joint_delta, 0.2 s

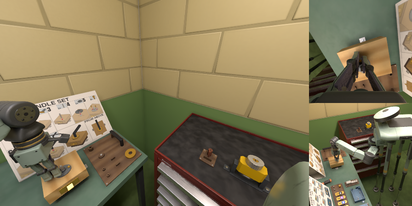R joints -77 112 73 110 64 97 56, 633 120 89, -1 0 -100, 100 -7 0, 8. Torso joints 619. Base. Camera 232 -52 475, 75 -51 -42, -57 -82 0

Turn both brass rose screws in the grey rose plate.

R498493495502504501523492
